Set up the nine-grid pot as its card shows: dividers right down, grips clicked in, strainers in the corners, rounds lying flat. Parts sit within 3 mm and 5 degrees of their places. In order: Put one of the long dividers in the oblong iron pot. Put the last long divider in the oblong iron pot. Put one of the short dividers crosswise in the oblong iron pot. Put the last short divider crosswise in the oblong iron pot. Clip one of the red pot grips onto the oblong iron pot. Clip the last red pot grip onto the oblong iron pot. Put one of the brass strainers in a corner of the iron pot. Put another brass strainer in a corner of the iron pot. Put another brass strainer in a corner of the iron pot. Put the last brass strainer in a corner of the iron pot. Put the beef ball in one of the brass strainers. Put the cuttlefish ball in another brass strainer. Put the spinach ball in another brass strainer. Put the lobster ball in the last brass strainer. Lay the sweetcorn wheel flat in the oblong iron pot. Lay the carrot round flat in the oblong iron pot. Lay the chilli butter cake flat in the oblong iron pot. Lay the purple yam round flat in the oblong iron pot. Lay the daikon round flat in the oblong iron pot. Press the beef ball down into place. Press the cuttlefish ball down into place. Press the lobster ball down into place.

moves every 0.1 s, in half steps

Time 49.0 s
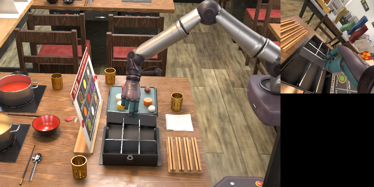C532 R497727578489599488500488401000t515540624i524553625m506553625r490543556l478542551e571626611

R503524500
R503520500501500499500
R504518499502500496500
R503518500500500492500
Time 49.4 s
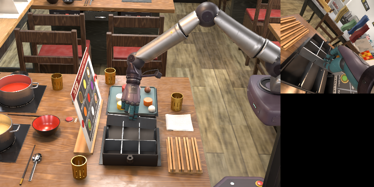C532 R498731578489599488500488401000t515540624i524553625m506553625r490543556l478542551e569628611

R499518501499500487500
R496520501499500487500e478534482
R494520500499500490500e479532479
R497514500500500494500
